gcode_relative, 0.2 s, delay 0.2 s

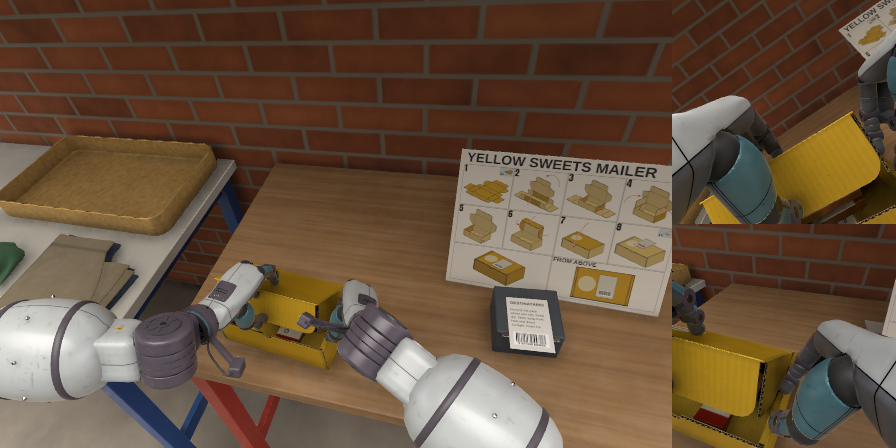R 686 47 98, 1 48 -88, 100 0 1, 12, tips 21 36 154, 23 81 155, 9 55 93. L 679 179 150, 47 -2 -88, -88 3 -47, 34, tips 21 -20 153, 22 -95 154, 8 -54 90. Base. Camera 264 -197 835, 65 31 -69, 32 -94 -12

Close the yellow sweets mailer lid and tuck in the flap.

T1 G91 G1 X0.0 Y0.0 Z0.0 A0.0 B0.0 C0.0 S16.8
T2 G91 G1 X-5.7 Y1.1 Z-9.7 A0.0 B-3.9 C0.0 S35.0
T2 M100 (thumb) 0.6 2.7 -0.1
T2 M100 (middle) 0.0 0.0 2.7
